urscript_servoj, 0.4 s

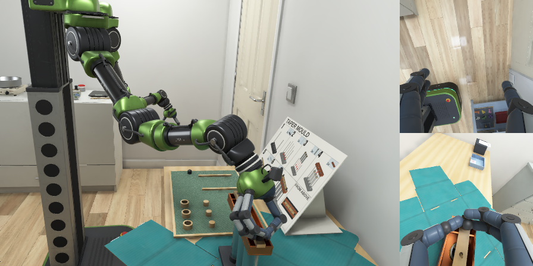R joints 54 48 60 11 -64 91, 505 -898 1018, -8 -74 -66, -94 -17 30, 6, tips 0 -13 129, 12 5 129, -12 15 131. L joints 54 16 77 38 -79 107, 441 593 750, 1 1 -100, 96 -28 1, 126, tips 0 75 145, 12 -74 147, -12 -74 147. Torso joints 600. Base. Camera 278 -1360 1407, 18 93 -33, 98 -17 5
servoj([0.9500, 0.8425, 1.0396, 0.1990, -1.1138, 1.5834]) # right
rq_move(243) # right
set_thumb([0.000, -0.013, 0.129]) # right
set_index([0.012, 0.005, 0.129]) # right
set_middle([-0.012, 0.015, 0.131]) # right
servoj([0.9346, 0.2879, 1.3353, 0.6683, -1.3801, 1.8700]) # left
rq_move(0) # left
set_thumb([0.000, 0.075, 0.145]) # left
set_index([0.012, -0.074, 0.147]) # left
set_middle([-0.012, -0.074, 0.147]) # left
set_torso([0.600])
set_base([0.000, 0.000, 0.0000])

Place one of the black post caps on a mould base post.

servoj([0.9499, 0.8406, 1.0416, 0.1990, -1.1138, 1.5831]) # right
rq_move(232) # right
set_thumb([0.000, -0.017, 0.129]) # right
set_index([0.012, 0.008, 0.130]) # right
set_middle([-0.012, 0.018, 0.131]) # right
set_base([0.000, 0.000, -0.0002])
